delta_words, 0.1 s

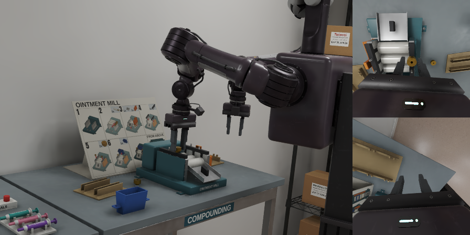R 277 398 2066, 0 100 0, 97 0 -24, 40. L 38 406 1747, -1 100 0, -76 0 -65, 33. Base. Camera 549, 1 17 99, 100 -8 0

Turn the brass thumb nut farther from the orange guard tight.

R right 0 L near 1 tipaway 0 close 15 B500500500
